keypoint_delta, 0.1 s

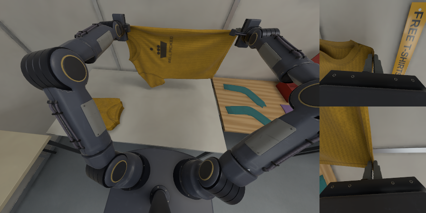R 429 257 672, 9 25 96, 3 -97 25, 4. L -193 256 735, 9 25 96, 3 -97 25, 4. Base. Head 6 56. Camera 795, 0 83 56, 100 0 0

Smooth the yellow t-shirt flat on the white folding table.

R501501523503478506503486500 L501502522501477504501487506 B500500500
